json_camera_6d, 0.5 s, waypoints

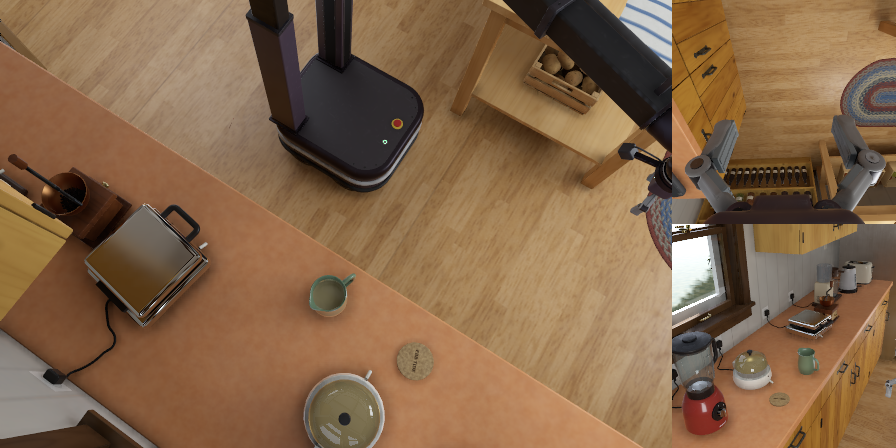R 618 -57 1056, 1 29 96, 54 -80 24, 70. Camera 1319, -1 -29 -96
{"arm": {"position": [0.618, -0.057, 1.056], "rotation": [-0.838, -0.521, 0.161, 0.545, -0.804, 0.237], "gripper": 0.070}}

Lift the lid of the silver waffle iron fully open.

{"arm": {"position": [0.589, -0.049, 1.054], "rotation": [-0.786, -0.582, 0.207, 0.617, -0.752, 0.231], "gripper": 0.070}}
